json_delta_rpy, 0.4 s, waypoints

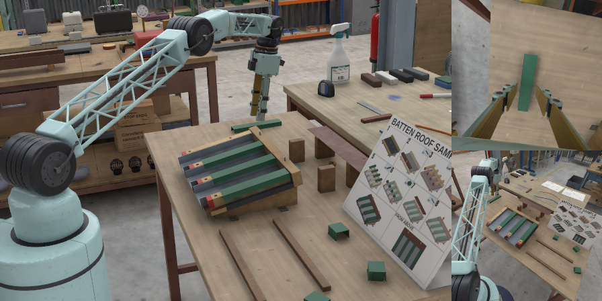R 1069 -101 58, -13 12 -98, -69 -72 0, 55. Base. Camera -902 -1069 816, 80 46 -38, 47 -88 -6

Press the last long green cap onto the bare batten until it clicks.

{"arm": {"position": {"x": 0.0, "y": 2.0, "z": -19.0}, "rotation": {"roll": 0.0, "pitch": -0.1, "yaw": 0.0}}, "base": {"forward": -0.1, "left": -0.1, "turn_left": 0.0}}
